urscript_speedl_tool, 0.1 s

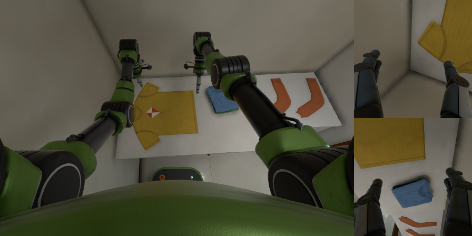R 121 747 575, 0 100 0, 0 0 100, 126, tips 0 -75 146, 12 74 147, -12 74 147. L -222 745 631, 0 88 48, 0 48 -88, 126, tips 0 75 145, 12 -74 147, -12 -74 147. Base. Camera 1721, 0 92 40, 100 0 0

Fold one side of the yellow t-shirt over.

speedl(in_tool([-0.002, -0.001, 0.101, 0.00, 0.00, 0.00]), a=5) # right
rq_move(0) # right
set_thumb([0.000, 0.000, 0.000]) # right
set_index([0.000, 0.000, 0.000]) # right
set_middle([0.000, 0.000, 0.000]) # right
speedl(in_tool([0.002, 0.055, 0.084, 0.00, 0.00, 0.00]), a=5) # left
rq_move(0) # left
set_thumb([0.000, 0.000, 0.000]) # left
set_index([0.000, 0.000, 0.000]) # left
set_middle([0.000, 0.000, 0.000]) # left
set_base([0.000, 0.000, 0.00])
